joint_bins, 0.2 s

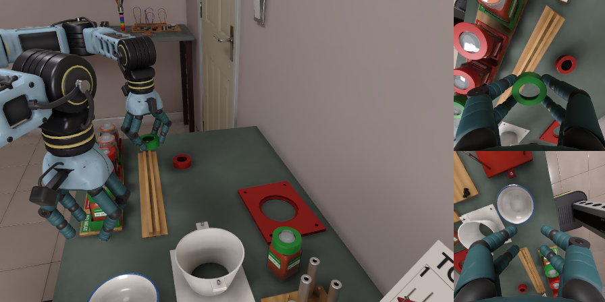R joints 121 74 -108 126 104 -94 -110, 373 -270 189, 0 1 -100, -95 31 0, 35, tips 19 -26 131, 19 25 131, -19 25 131, -19 -25 131. L joints 89 33 -86 100 -91 93 95, 469 93 128, 2 0 -100, 88 48 1, 35, tips 19 25 130, 19 -26 130, -19 -26 131, -19 25 130. Torso joints 645. Base. Camera 472 -683 538, 22 83 -51, 97 -24 2

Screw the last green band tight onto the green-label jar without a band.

128 128 128 128 128 128 128 81 128 128 128 128 128 128 128 128 128 128 128 128 128 157 132 164 133 130 210 46 128 128 128 128 128 128 128 128 128 128 128 128 128 128 128 128
